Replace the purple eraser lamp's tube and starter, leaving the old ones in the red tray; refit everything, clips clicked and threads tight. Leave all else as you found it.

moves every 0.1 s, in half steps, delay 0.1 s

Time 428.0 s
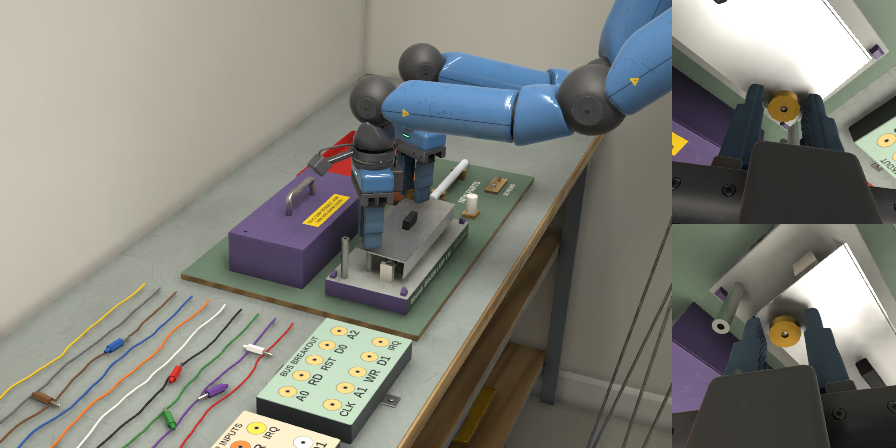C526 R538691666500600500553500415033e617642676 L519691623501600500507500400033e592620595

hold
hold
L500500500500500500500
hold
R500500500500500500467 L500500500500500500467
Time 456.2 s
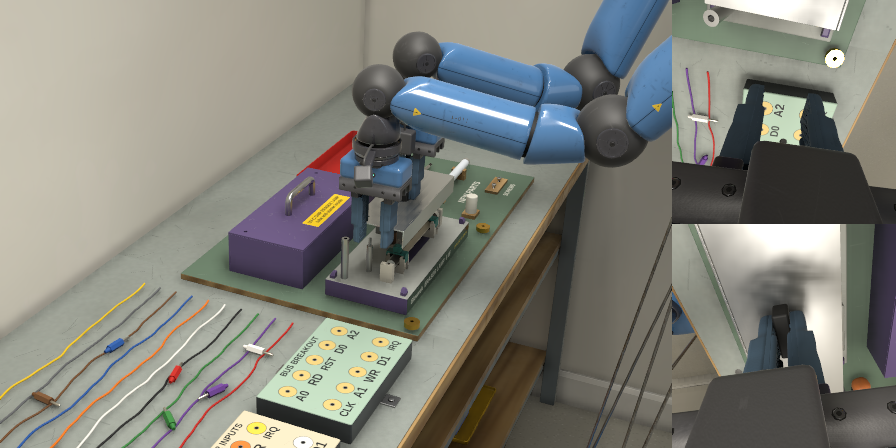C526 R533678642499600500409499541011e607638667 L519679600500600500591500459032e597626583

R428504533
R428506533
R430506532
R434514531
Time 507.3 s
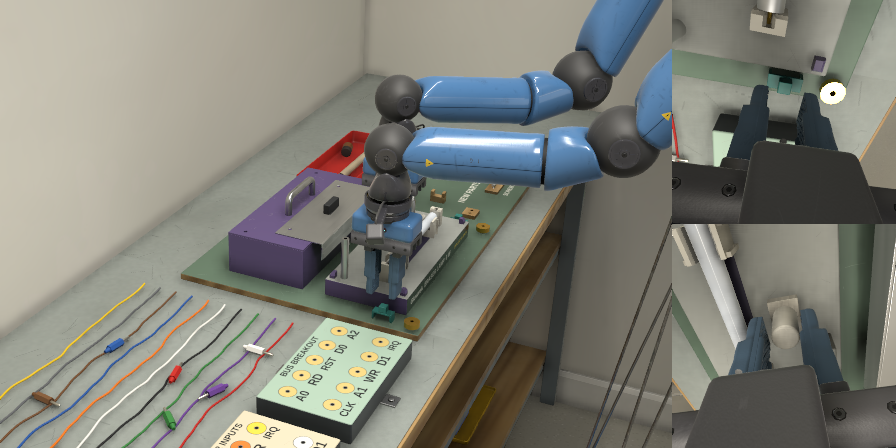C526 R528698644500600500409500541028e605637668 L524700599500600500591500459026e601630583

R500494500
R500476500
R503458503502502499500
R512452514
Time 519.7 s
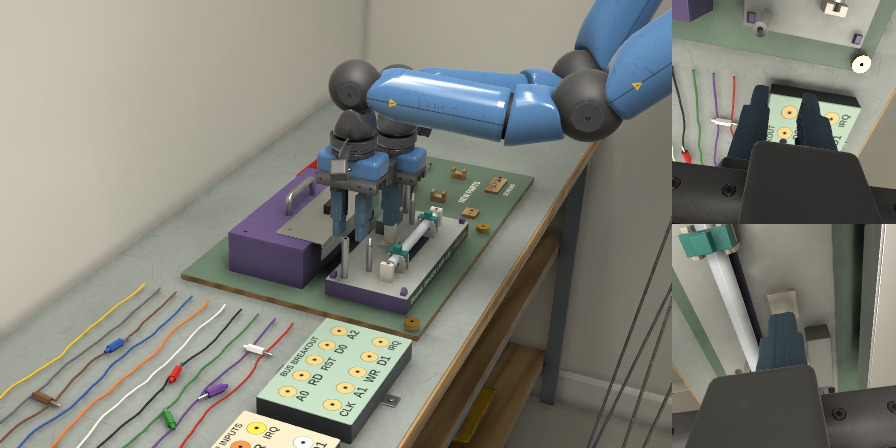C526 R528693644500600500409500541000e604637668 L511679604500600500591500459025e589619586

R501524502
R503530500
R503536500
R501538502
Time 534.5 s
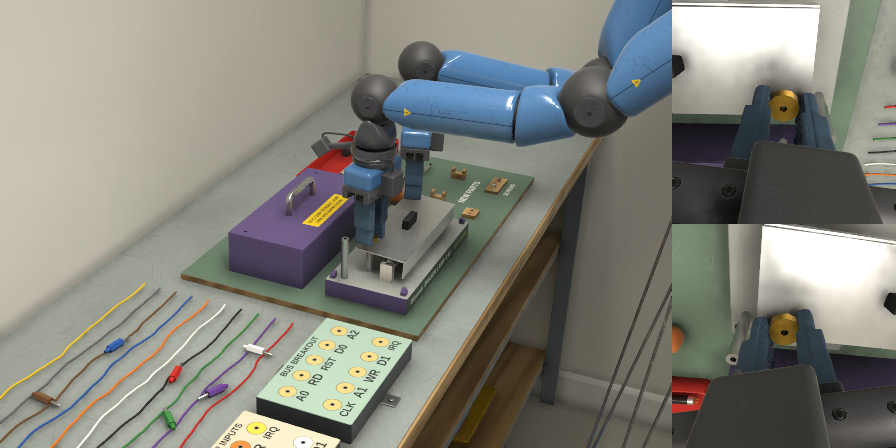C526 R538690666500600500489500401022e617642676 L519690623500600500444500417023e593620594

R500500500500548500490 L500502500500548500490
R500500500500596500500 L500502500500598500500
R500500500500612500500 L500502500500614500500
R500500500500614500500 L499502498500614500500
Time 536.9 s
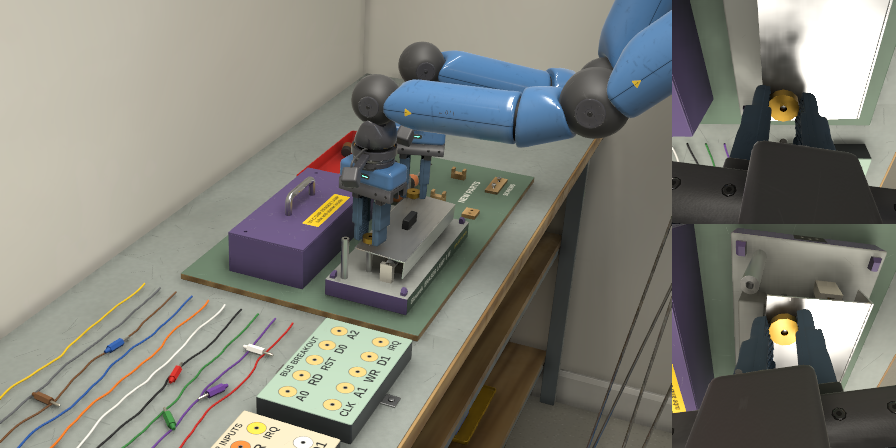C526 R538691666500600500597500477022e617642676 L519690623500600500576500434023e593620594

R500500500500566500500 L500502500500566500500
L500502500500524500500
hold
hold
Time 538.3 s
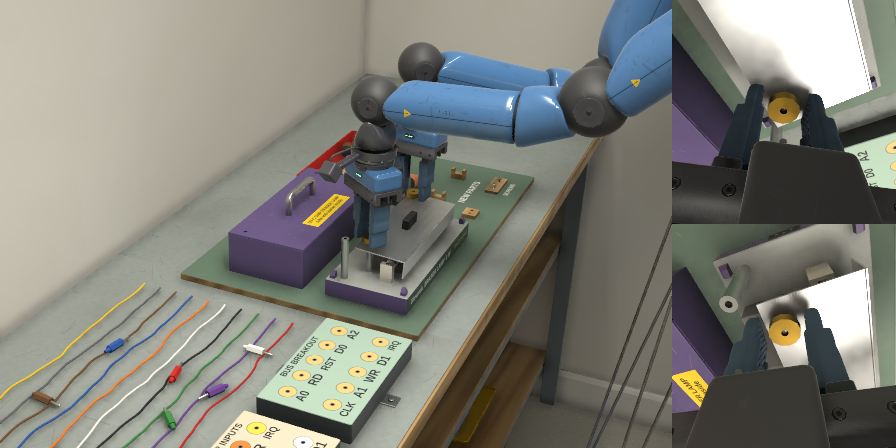C526 R538691666500600500589500455033e617642676 L519691623500600500557500418033e593620595

R500500500500388500500 L500500500500386500500
R500498500500386500500 L500500500500386500500
R501498502500386500500 L500500500500386500500
R501500502500386500500 L500500500500386500500
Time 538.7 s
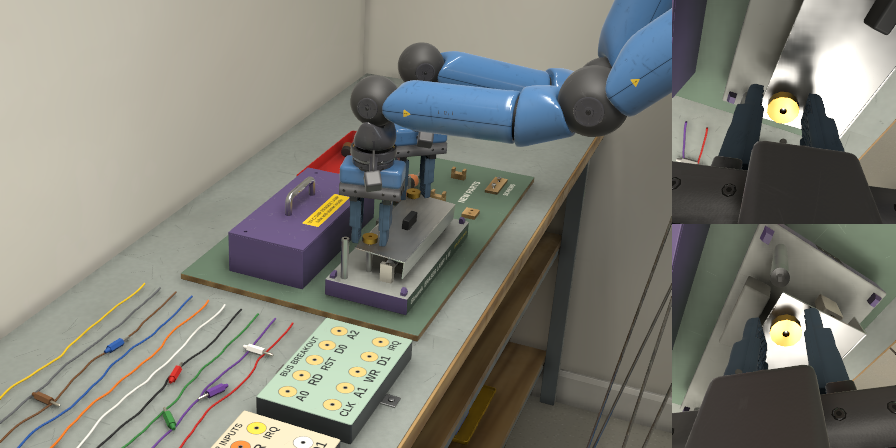C526 R538691666500600500593500538033e617642676 L519691623500600500599500490033e593620595

R502500499500386500500 L502498499500388500500
R502500499502388499500 L502498499498388501500
R500500500502388499500 L500500500498386501500
R500500500500386500500 L500500500500386500500
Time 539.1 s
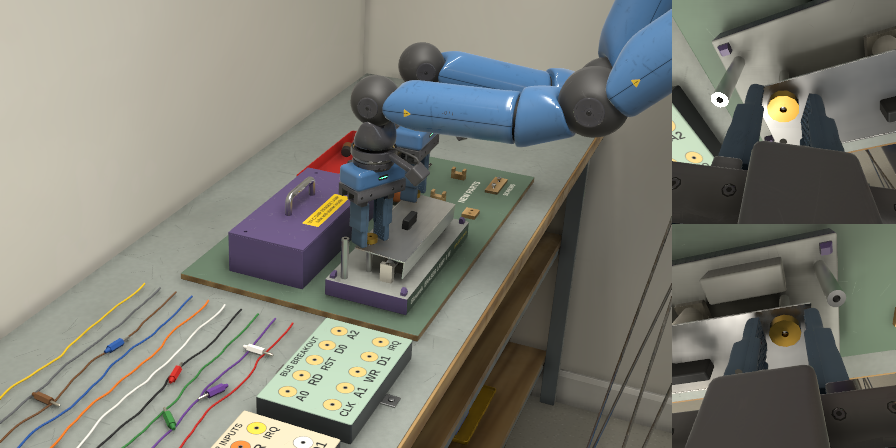C526 R538691666500600500531500595033e617642676 L519691623500600500572500569033e593620594

R500500500500386500500 L500500500500386500500
R500500500500386500500 L500500500500386500500
R500498500500386500500 L500500500500386500500
R500498500500386500500 L500500500500386500500
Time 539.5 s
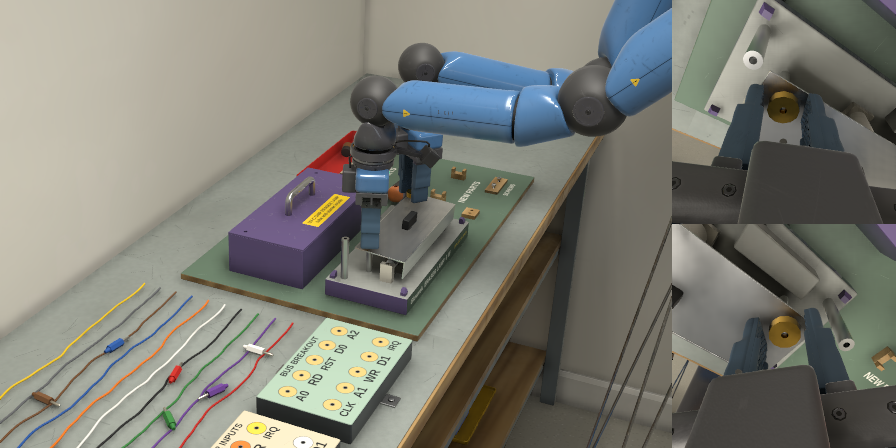C526 R538691666500600500447500585033e617642676 L519691623500600499493501600033e593620595

R500500500500386500500 L500498500500388500500
R500500500500388500500 L500498500498388501500
R502500499502388499500 L500500500498386501500
R502500499502386499500 L500500500501386502500
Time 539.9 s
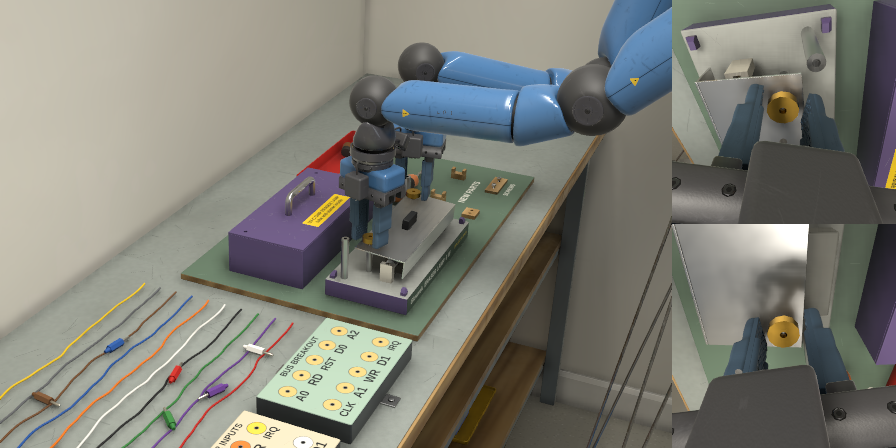C526 R538691666500600500401500514033e617642676 L519691623500600499419501559033e592620595

R500500500500386500500 L500500500501386502500
R501498502500386500500 L502500499500386500500
R501498502500386500500 L502498499500386500500
R500500500500388500500 L500498500500388500500
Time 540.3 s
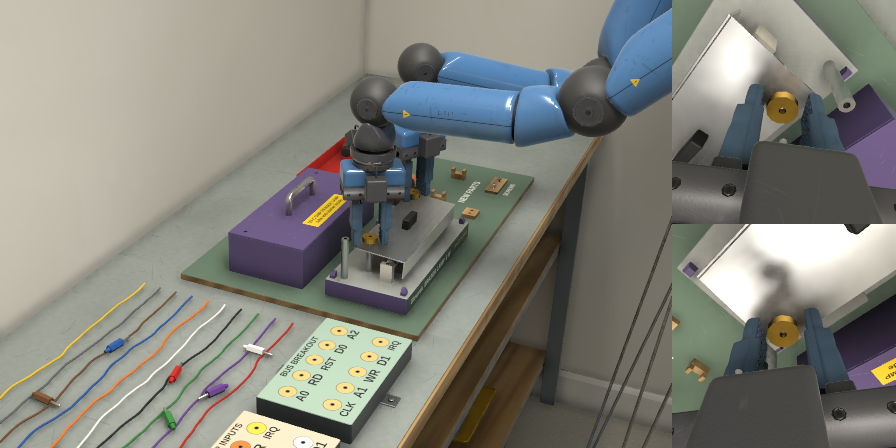C526 R538691666500600500426500433033e617642676 L519691622500600500403500476033e593620594

R500500500500396500500 L501500502500396500500
R500500500500434500500 L500500500498434501500
hold
hold
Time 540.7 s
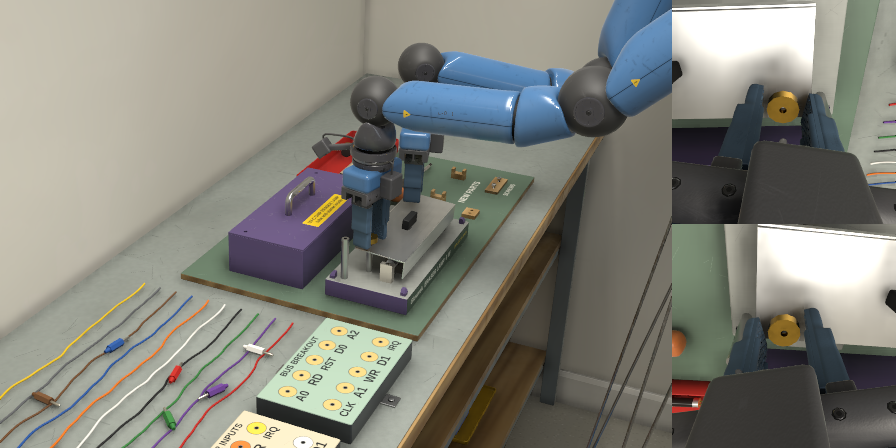C526 R538691666500600500488500401033e617642676 L519691622500600500443500418033e593620594

R502498499500500500500
hold
R500500500500500500467 L501500502500500500467
hold
hold
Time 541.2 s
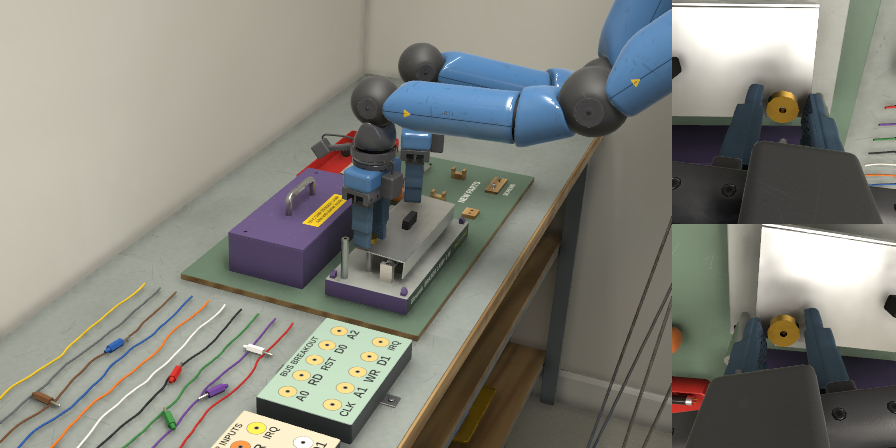C526 R538691666500600500490500401033e617642676 L519691623500600500444499417033e593620595

hold
hold
hold
R502498499500508500500 L500498500500508500500
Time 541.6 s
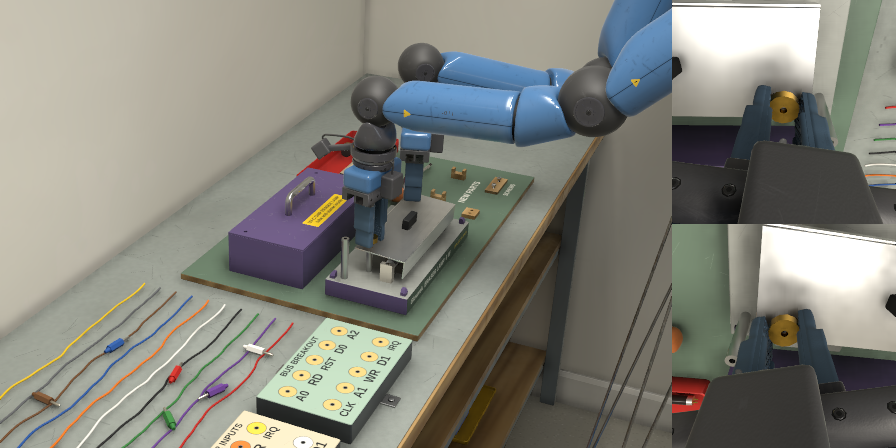C526 R538691666500600500489500401024e617642676 L519691623500600499444499417022e593620595

R502498499500548500500 L500498500502548499500
R502498499500592500500 L500498500502590499500
R502498499500610500500 L500498500500610500500
R502500499500614500500 L500498500500614500500
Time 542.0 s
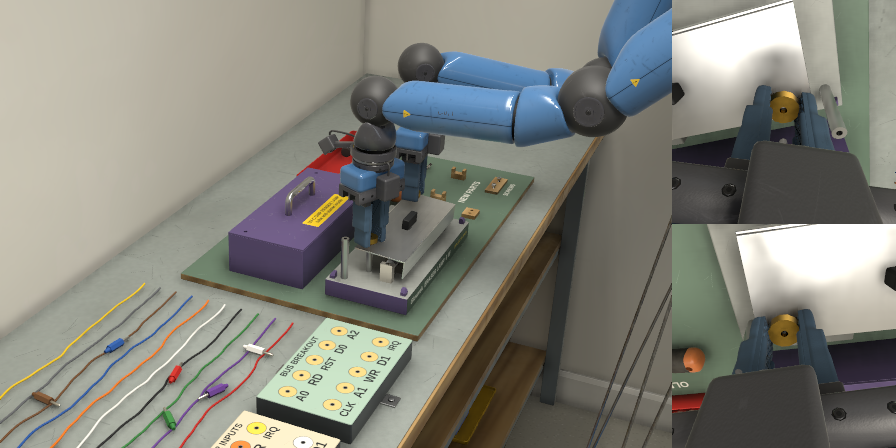C526 R538691666500600501454500411024e617642676 L519691623500600500418500443022e593620595

R502500499500614500500 L500498500502614499500
R500500497500614500500 L500498500502614499500
R500500497500614500500 L500498500500614500500
R500500497500612500500 L500500500500614500500
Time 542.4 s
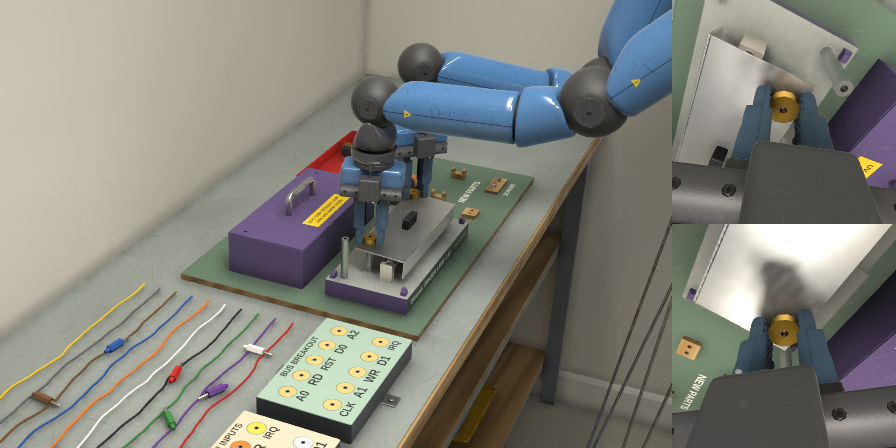C526 R538691666500600500402501478024e617642676 L519691623500600500404500526022e593620594

R499500498500614500500 L500500500500614497500
R499500498500614500500 L499500498499612498500
R499500498501614502500 L499500498500612500500
R499500498501614502500 L499500498500614500500
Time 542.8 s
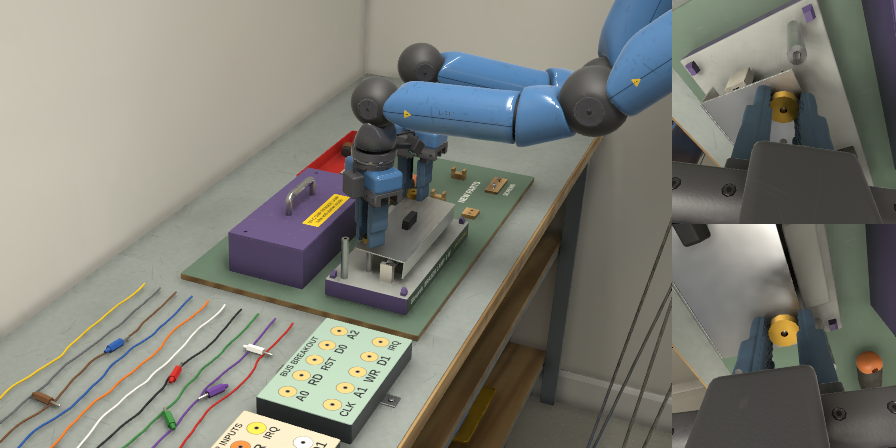C526 R538691666501600500420500560024e617642676 L519691623500600500458500591022e593620595

R499500498500614500500 L500500500500614500500
R499500498501612502500 L500500500500614500500
R499500498501612502500 L500500500500614500500
R497500500500614500500 L500500500500614500500
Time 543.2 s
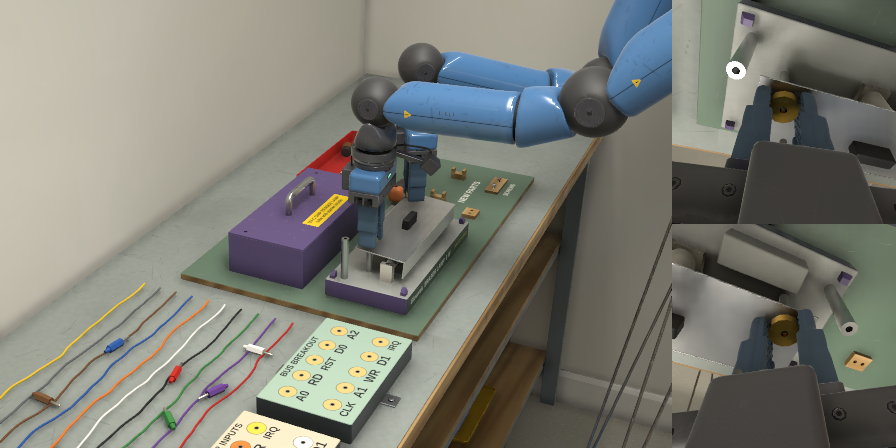C526 R539691666500600500494500600024e617642676 L519691623500600500542500591022e593620594

R497500500500614500500 L498500501500614500500
R497500500500614500500 L500500500500614500500
R497500500500614500500 L500500500500614500500
R497500500500614500500 L500500500500612500500
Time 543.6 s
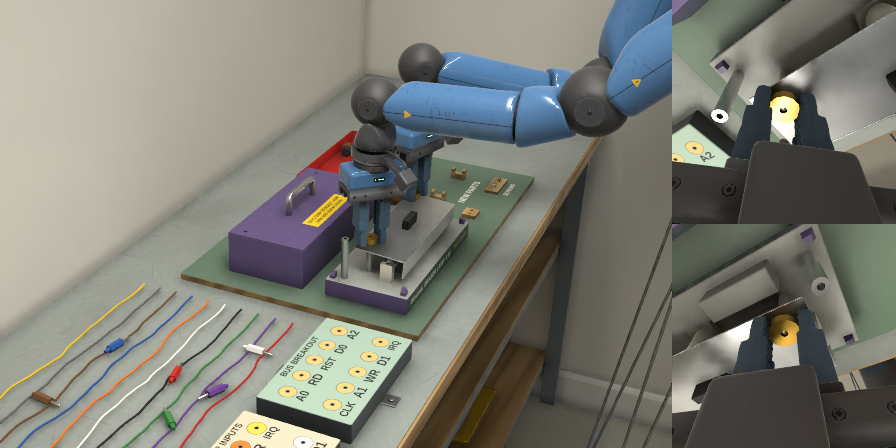C526 R538691666500600500573500568024e617642676 L519691622500600500597500525022e593620594

R498500501500614500500 L500500500500614500500
R498500501502614499500 L500500500500614500500
R498500501502614499500 L500498500500614500500
R500500500500606500500 L500498500500606500500
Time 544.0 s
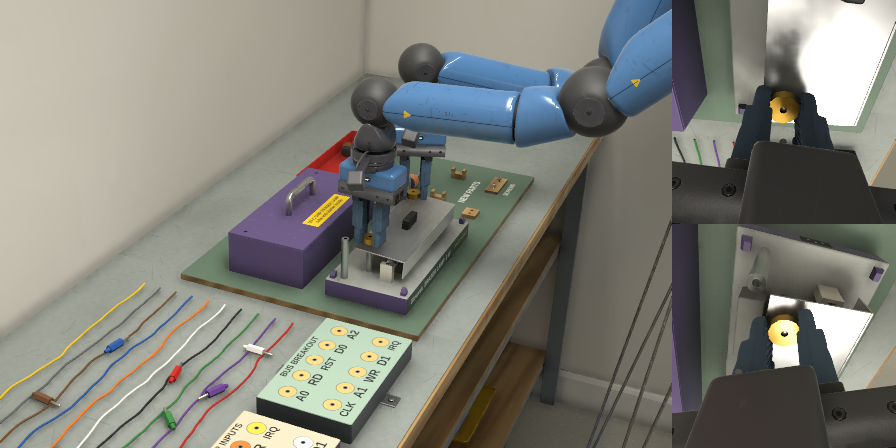C526 R538691666500600500599500488024e617642676 L519691622500600500582500442022e593620594

R500500500500564500500 L500498500500564500500
R500498500500522500500 L500498500500522500500
hold
hold
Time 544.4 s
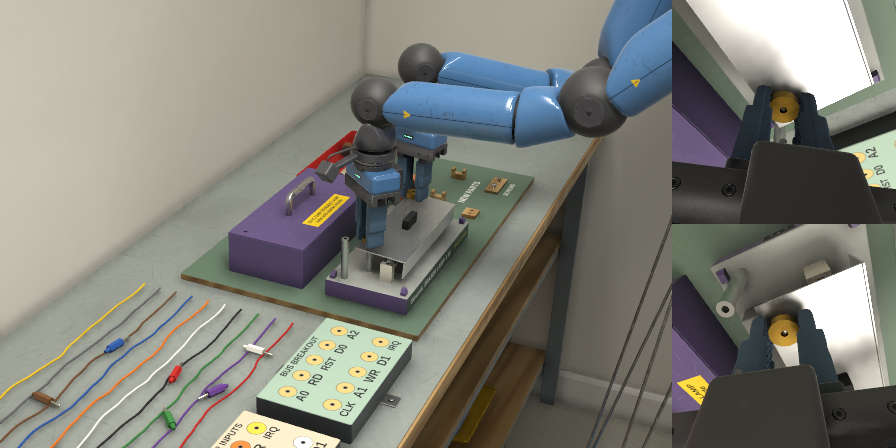C526 R538691666500600500581500441024e617642676 L519691623500600500543500410022e593620594

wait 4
L500496500
hold
hold
R500498500500500500510 L500496500500500500511
hold
hold
hold
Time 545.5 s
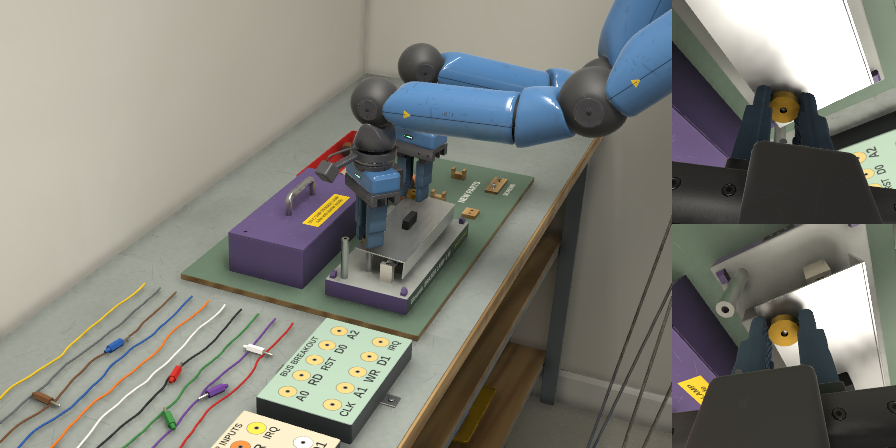C526 R538691666500600500581500441032e617642676 L519691623500600500543500410022e593620594

hold
hold
R501500502500474500500 L503502500499474498500
R501500502500428500500 L503500500500428500500
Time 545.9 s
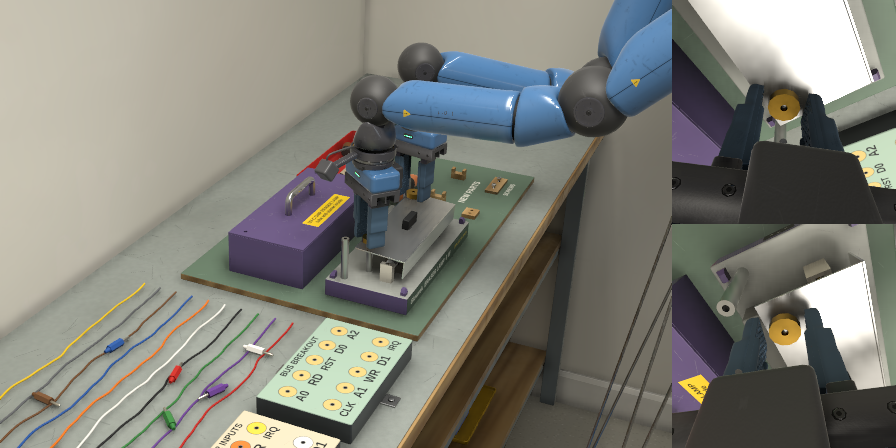C526 R538691666500600500582500443034e617642676 L519691623500600500546500411033e593620594

R500500500500396500500 L500498500500396500500
R502500499500388500500 L500500500500388500500
R502500499500386500500 L500500500500386500500
R500500500500386500500 L502500499500386500500
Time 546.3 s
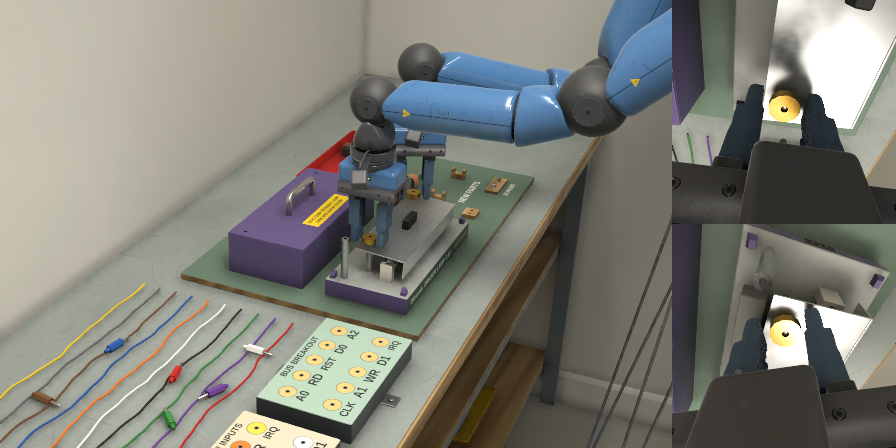C526 R538691666500600500599500516034e617642676 L519691623500600500595500468033e593620594

R500498500500386500500 L502498499500386500500
R500498500500386500500 L501500502500386500500
R500498500500388500500 L501500502500388500500
R501500502500388500500 L500498500500388500500
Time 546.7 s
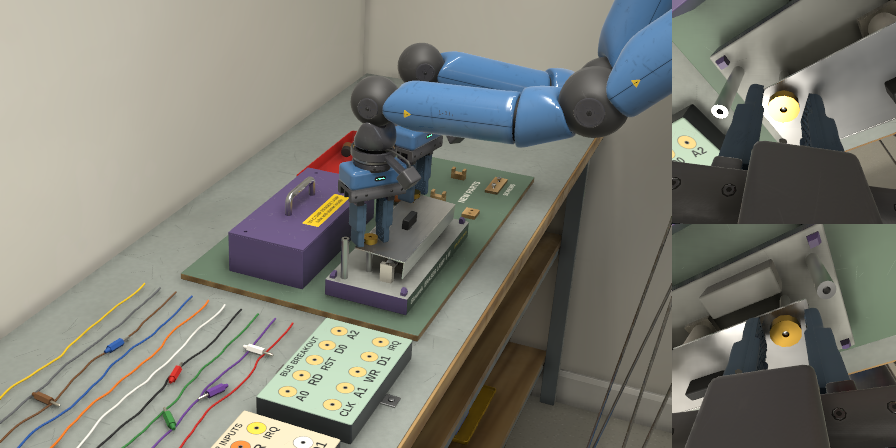C526 R538691666500600500550500586034e617642676 L519691623500600500585500552033e593620594

R501500502500386500500 L500498500499386498500
R502500499500386500500 L500500500500386500500
R502498499500386500500 L500500500500386500500
R500498500500386500500 L502498499500386500500
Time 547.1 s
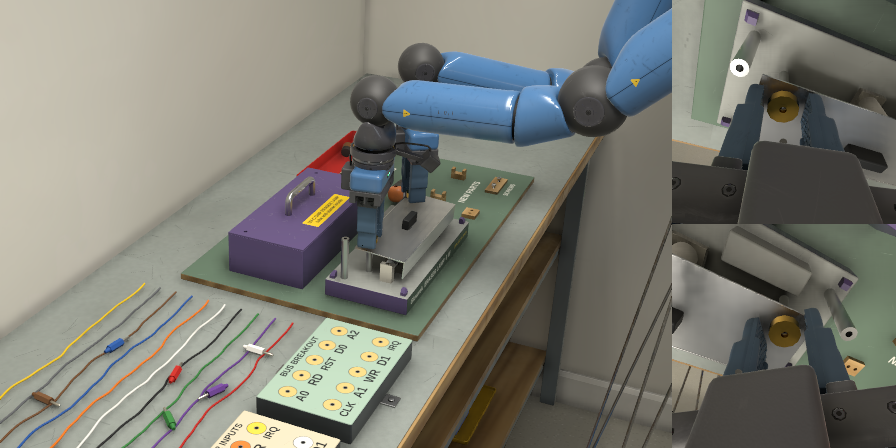C526 R538691666500600500467500594034e617642676 L519691623500600500515500599033e593620595

R500498500500386500500 L500498500500386500500
R500500500500388500500 L500500500500388500500
R500500500500386500500 L500500500500388500500
R500498500500386500500 L500498500500386500500
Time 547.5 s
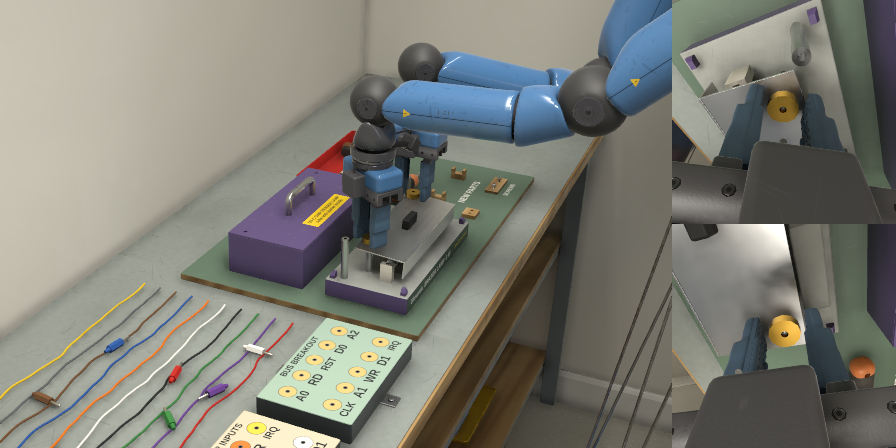C526 R538691666500600500406500535034e617642676 L519691623500600500434500575033e592620594

R500498500500386500500 L501498502500386500500
R500500500500386500500 L500500500500386500500
R502500499500388500500 L502500499500386500500
R502500499500388500500 L500498500498386501500
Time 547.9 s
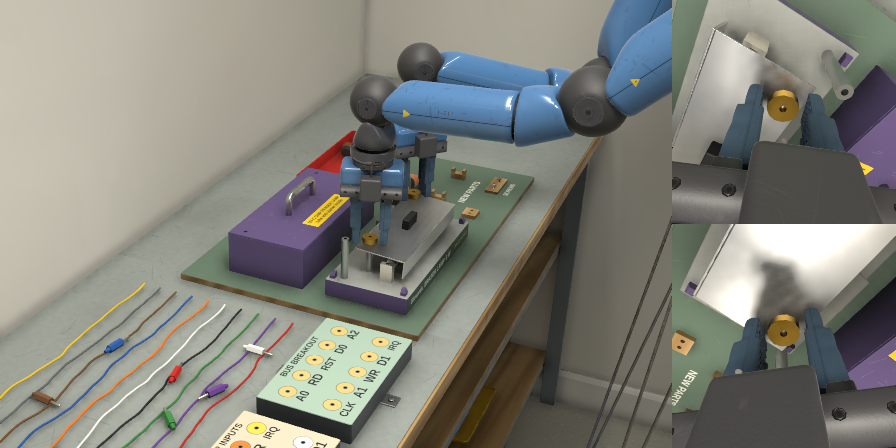C526 R538691666500600500413500450034e617642676 L519691623500600500400500497033e592620594

R501500502500386500500 L500500500498388501500
R501500502500386500500 L501500502500388500500
R500498500498412501500 L503500500500412500500
R500498500498458501500 L500498500500458500500
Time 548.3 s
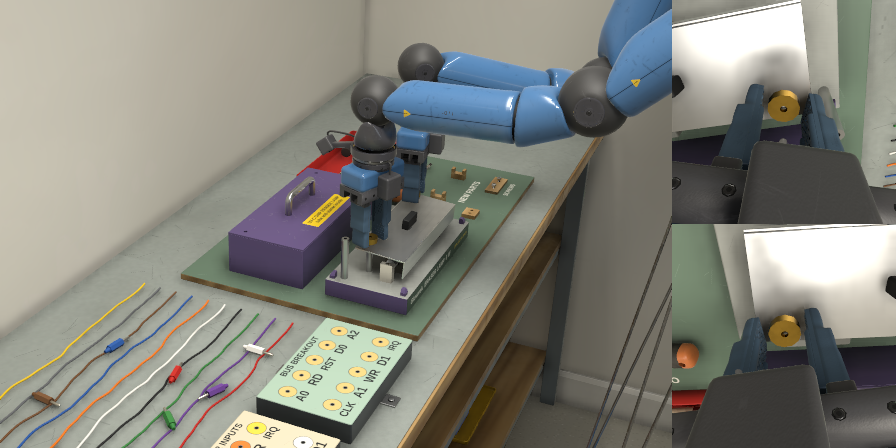C526 R538691666500600500479500402034e617642676 L519691623500600500435500424033e593620594

hold
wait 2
R500500500500500500467 L502500499500500500467
hold
hold
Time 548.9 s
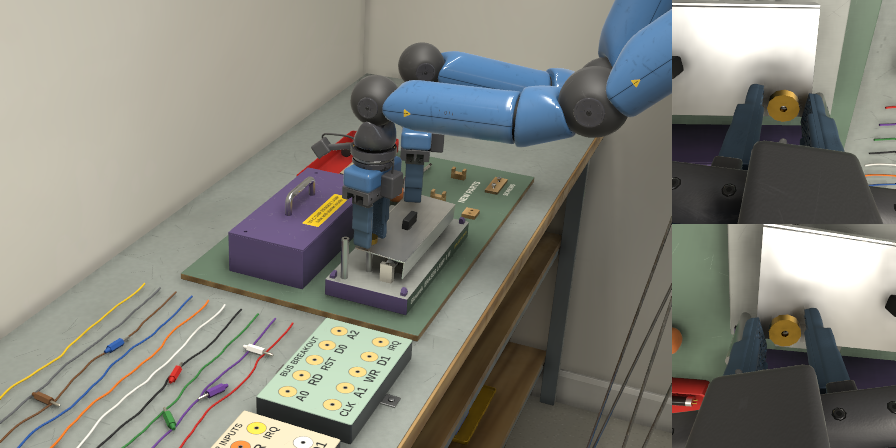C526 R538691666500600500490500401034e617642676 L519691623500600500444500417033e593620594

hold
hold
hold
R500498500502526499500 L500500500500526500500
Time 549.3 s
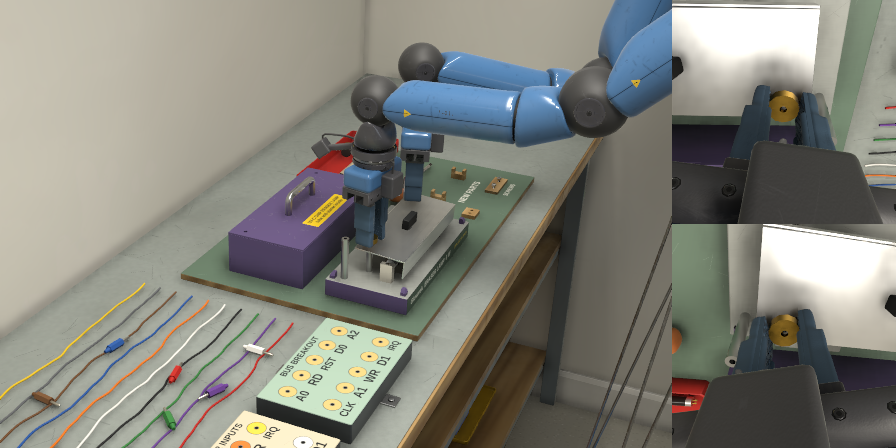C526 R538691666500600500490500401024e617642676 L519691623500600500444500417023e593620594

R500498500502574499500 L500500500500572500500
R500498500500604500500 L500500500500604500500
R500500500500612500500 L500500500500612500500
R500500500500612500500 L500500500500612500500
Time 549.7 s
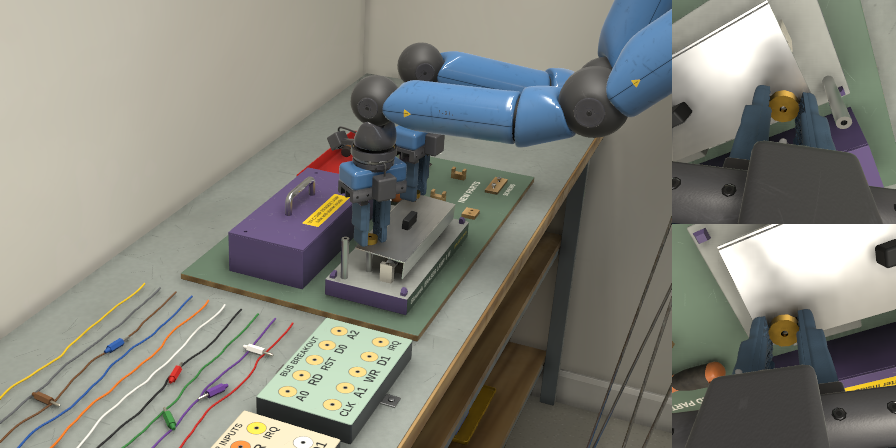C526 R538691666500600500436500423024e617642676 L519691623500600500407500462023e593620594

R500500500500614500500 L500500500500614500500
R500500500500614500500 L500500500500614500500
R500500500502614499500 L500500500500614500500
R500500500502614499500 L500500500500614500500
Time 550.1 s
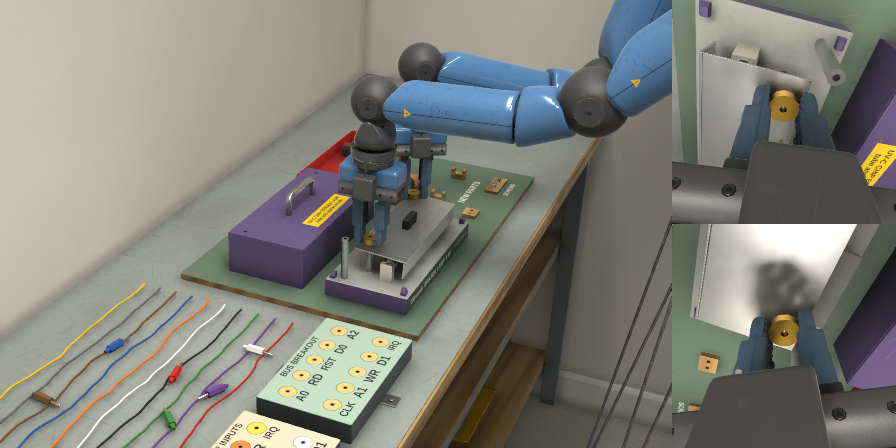C526 R538691666500600500400500499024e617642676 L519691623500600500411500546023e593620594

R500500500500614500500 L500500500500614500500
R500500500500614500500 L501500502500614500500
R500500500500614500500 L501500502500614500500
R500500500500614500500 L500500500500614500500
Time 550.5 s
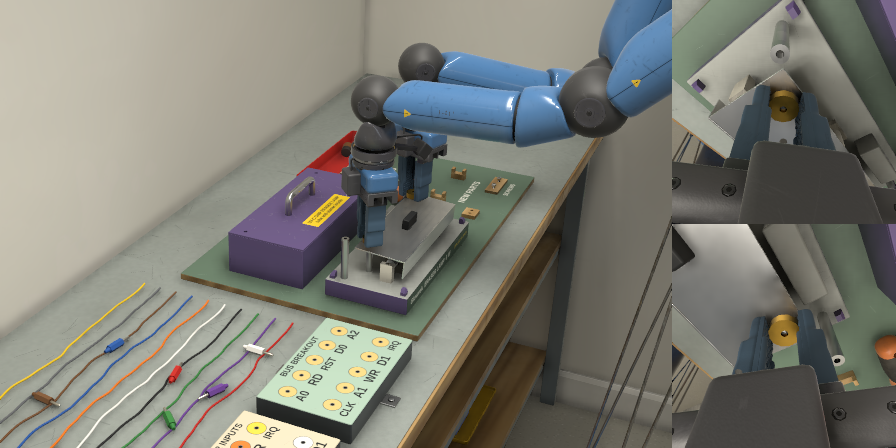C526 R538691666500600500435500576024e617642676 L519691623500600500479500598023e593620594

R500500500500612500500 L500500500500614500500
R500500500500614500500 L500500500499614498500
R500500500500614500500 L500500500499614498500
R500500500500614500500 L500500500500614500500
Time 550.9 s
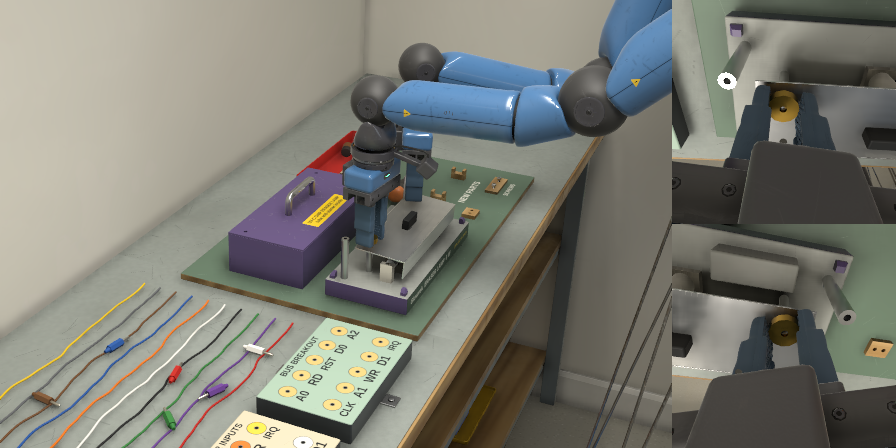C526 R538691666500600500517500599024e617642676 L519691623500600500561500579023e593620595

R500500500500614500500 L500500500502612499500
R500500500500614500500 L500500500502612499500
R500500500500614500500 L500500500500614500500
R500500500500612500500 L500500500500614500500
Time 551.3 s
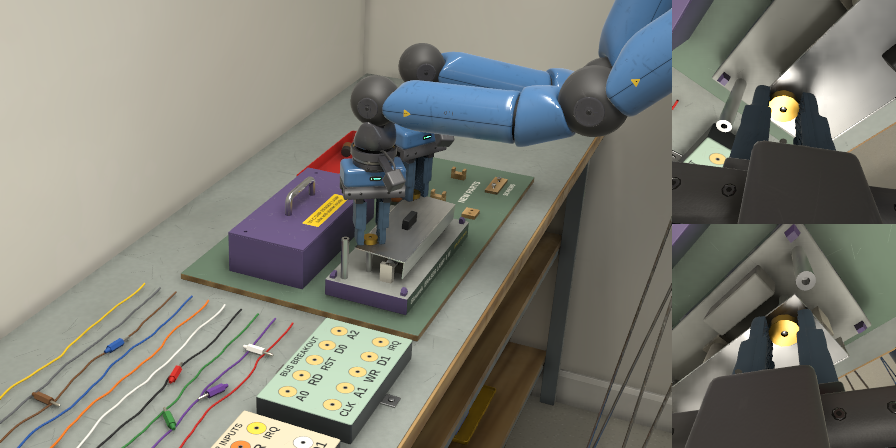C526 R538691666500600500586500551024e617642676 L519691623500600500600500504023e593620595

R500500500500614500500 L500500500500614500500
R500500500500614500500 L500500500500614500500
R500500500500612500500 L500500500500614500500
R500500500500588500500 L500500500500588500500
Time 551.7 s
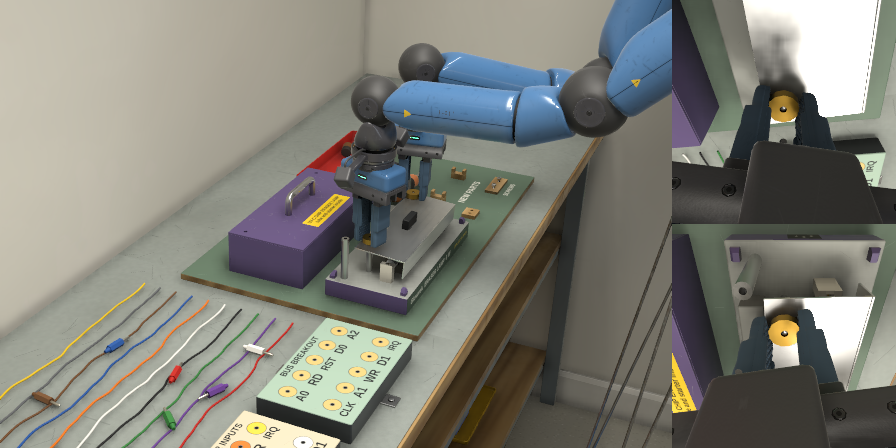C526 R538691666500600500594500467024e617642676 L519691623500600500567500426023e593620594

R500500500500542500500 L500500500500540500500
L500500500500510500500
hold
hold
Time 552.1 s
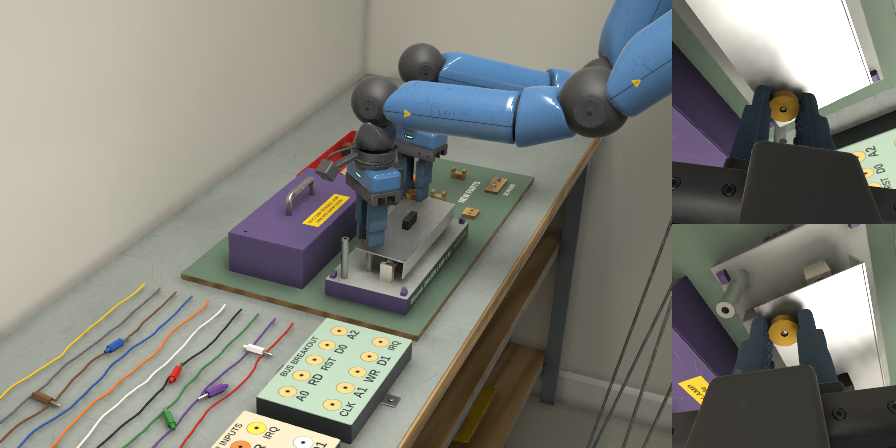C526 R538691666500600500581500441024e617642676 L519691623500600500543500410023e593620594

hold
hold
L500502500
hold
hold
R500498500500500500510 L500502500500500500510
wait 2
R500500500
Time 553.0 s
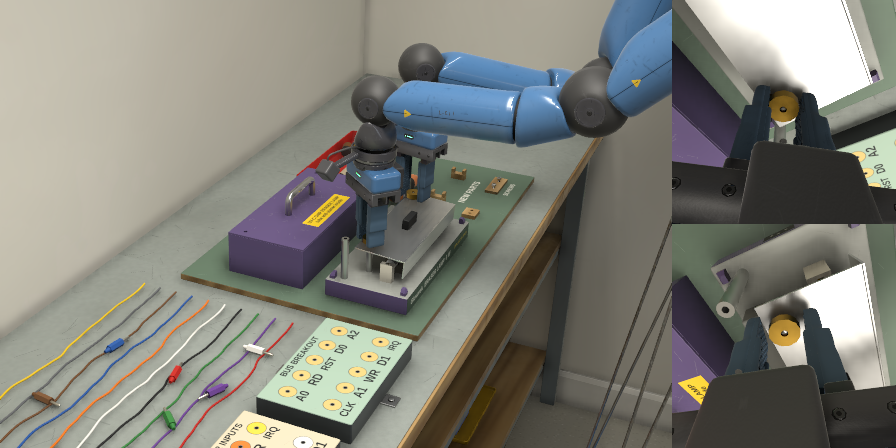C526 R538691666500600500581500441034e617642676 L519691623500600500543500410023e593620594

hold
hold
R500498500500474500500 L500498500500474500500
R502498499500428500500 L500498500500428500500
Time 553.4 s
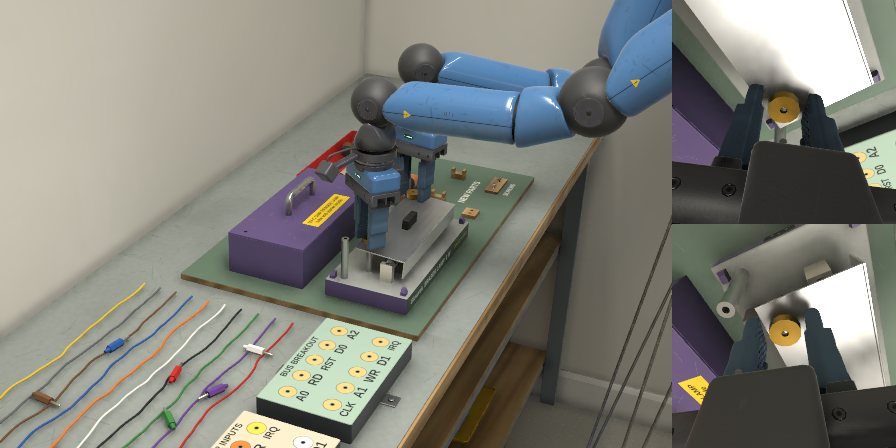C526 R538691666500600500582500443034e617642676 L519691623500600500546500411033e593620594

R502498499500398500500 L500500500500396500500
R501500502500388500500 L500500500500388500500
R500500500500386500500 L500498500500386500500
R500500500500386500500 L500498500500386500500
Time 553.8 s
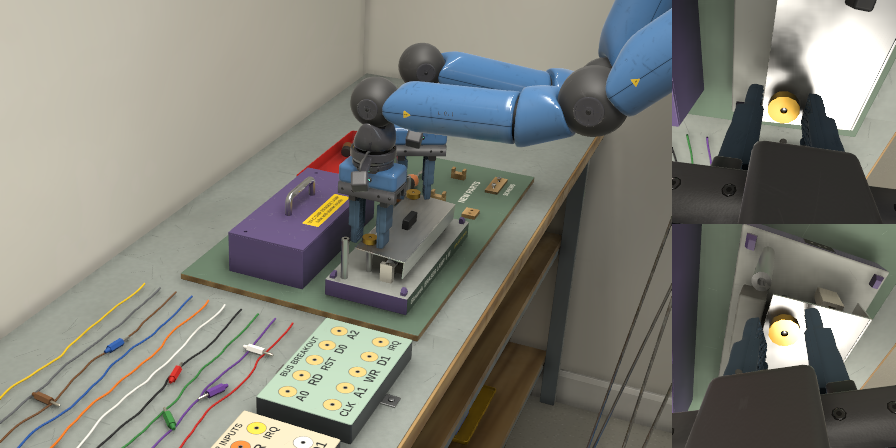C526 R538691666500600500599500517034e617642676 L519691623500600500595500468033e593620595

R500500500500386500500 L502500499500388500500
R500498500500386500500 L502500499500386500500
R500498500502388499500 L501500502500386500500
R500498500502388499500 L501500502500386500500
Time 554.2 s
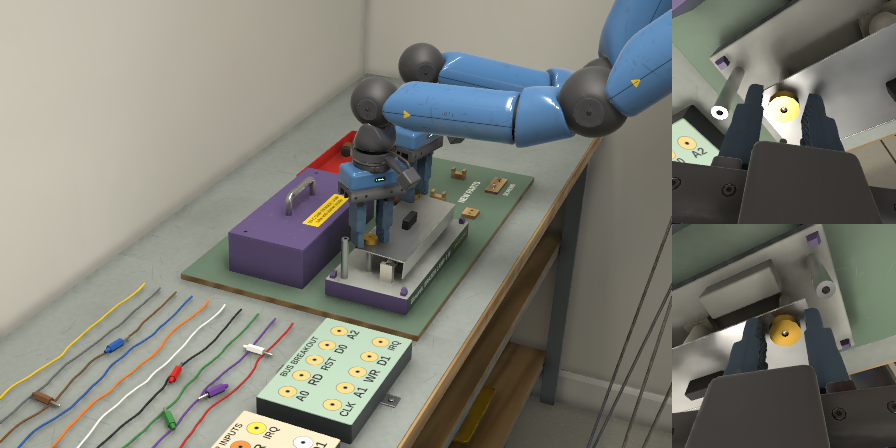C526 R538691666500600500551500586034e617642676 L519691622500600500585500552033e593620594

R500500500499386498500 L500498500500386500500
R500500500499386498500 L500498500500388500500
R501500502500386500500 L500500500500388500500
R503500500500386500500 L500500500500386500500
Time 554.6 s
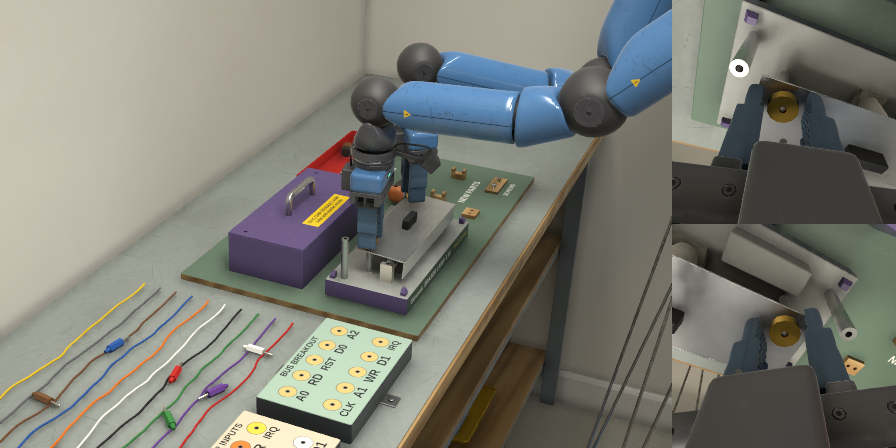C526 R538691666501600500466500594034e616642676 L519691623500600500515500599033e593620594

R502498499500388500500 L500498500500386500500
R500498500500388500500 L502498499500386500500
R500500500500386500500 L502500499500386500500
R500500500500386500500 L500500500500386500500
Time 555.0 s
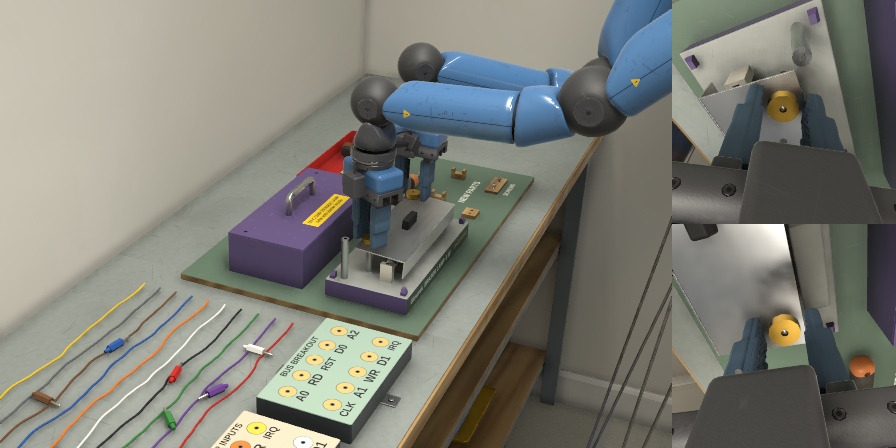C526 R538691666500600500406500535034e617642676 L519691623500600500434500575033e593620594

R500500500500386500500 L500500500500388500500
R500500500500386500500 L500500500500388500500
R500498500499388498500 L500500500500386500500
R502498499499388498500 L500498500500386500500
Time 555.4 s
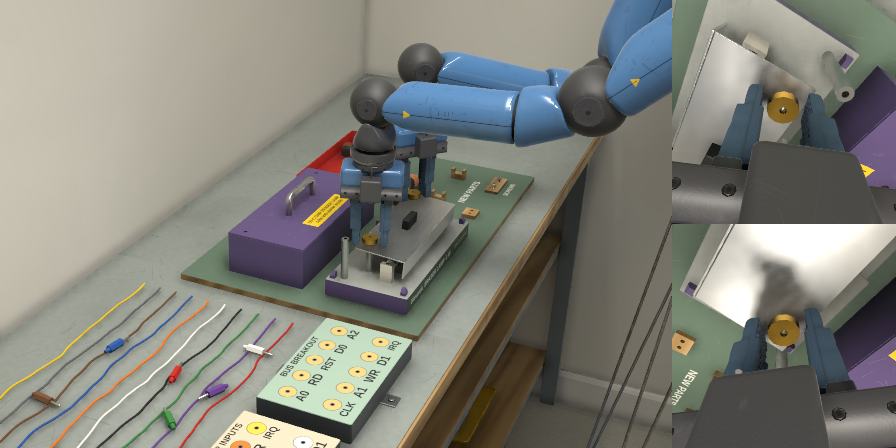C526 R538691666500600500413500451034e617642676 L519691623500600500400500498033e593620594

R500500500500386500500 L500498500500386500500
R500500500498386501500 L501500502498386501500
R501500502498412501500 L501500502498414501500
R501500502500458500500 L500498500500460500500
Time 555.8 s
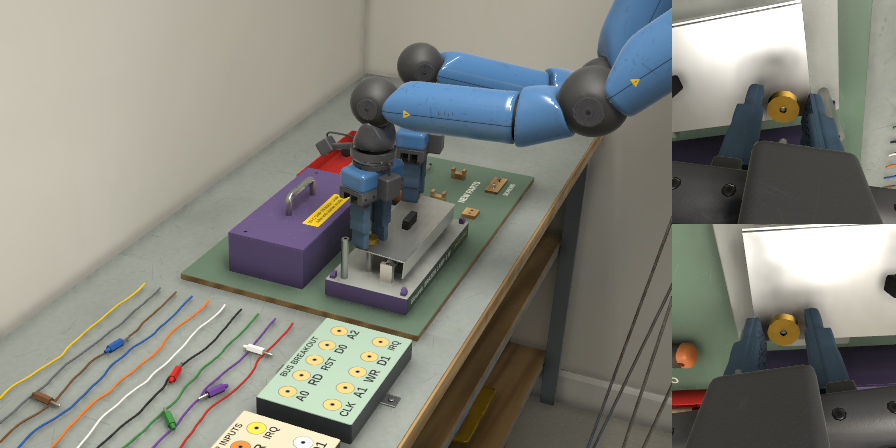C526 R538691666500600500479500402034e617642676 L519691623500600500436500423033e593620595

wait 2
L500500500500500500500
hold
R502498499
R502498499500500500467 L503500500500500500467
hold
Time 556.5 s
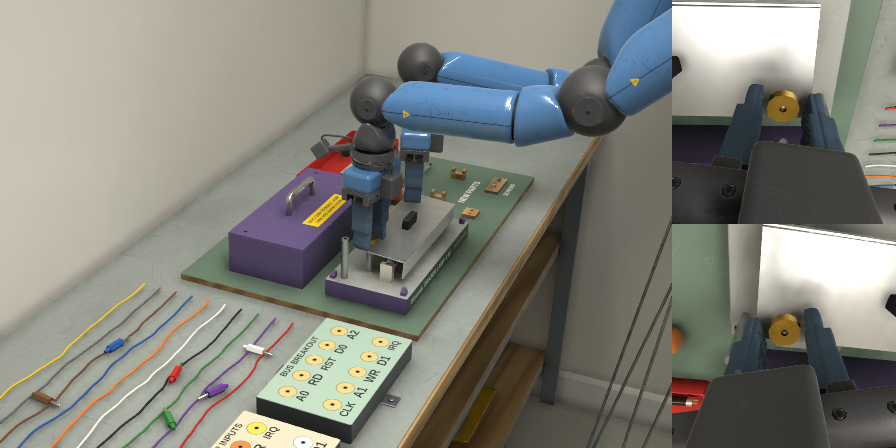C526 R538691666500600500489500401034e617642676 L519691623500600500444500417033e592620595

L500500500
hold
hold
hold
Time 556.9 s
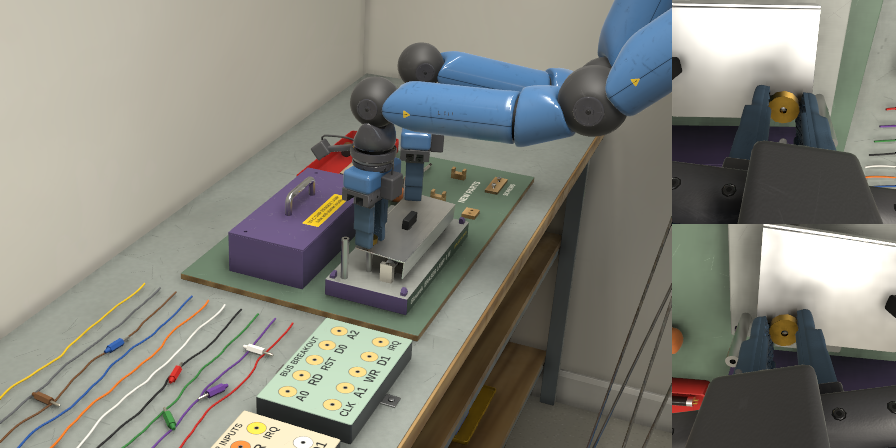C526 R538691666501600500489500401022e617642676 L519691623500600500444500417023e592620595

R500500500500526500500 L500498500500526500500
R500500500500572500500 L500498500500572500500
R500500500500604500500 L500498500500604500500
R500500500501614502500 L500498500500614500500
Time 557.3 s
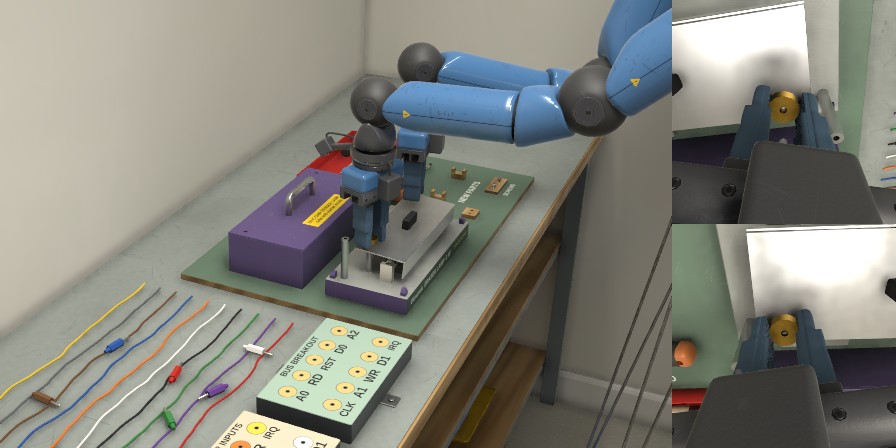C526 R538691666501600500464500407022e617642676 L519691623500600500425500434023e593620595

R500500500501614502500 L500498500500614500500
R500500500500612500500 L500498500502612499500
R500500500500614500500 L500498500502612499500
R500500500500614500500 L500500500500614500500
